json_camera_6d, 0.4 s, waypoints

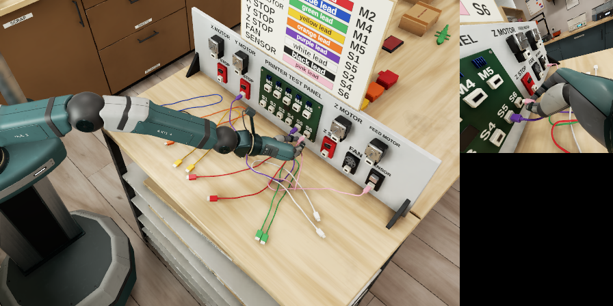R 203 -32 1212, 66 -23 72, 69 56 -45, 1, tips 16 34 124, 16 56 125, 7 45 63. Base. Camera 1009, -1 -62 -78
{"arm": {"position": [0.203, -0.032, 1.212], "rotation": [0.296, -0.795, -0.530, 0.693, 0.561, -0.454], "gripper": 0.001, "thumb": [0.016, 0.034, 0.124], "index": [0.016, 0.056, 0.125], "middle": [0.007, 0.045, 0.063]}, "base": [0.000, 0.000, 0.000]}

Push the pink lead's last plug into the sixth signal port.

{"arm": {"position": [0.205, -0.033, 1.217], "rotation": [0.329, -0.764, -0.555, 0.683, 0.598, -0.419], "gripper": 0.000, "thumb": [0.017, 0.046, 0.120], "index": [0.018, 0.045, 0.121], "middle": [0.007, 0.045, 0.062]}, "base": [0.000, 0.000, 0.001]}
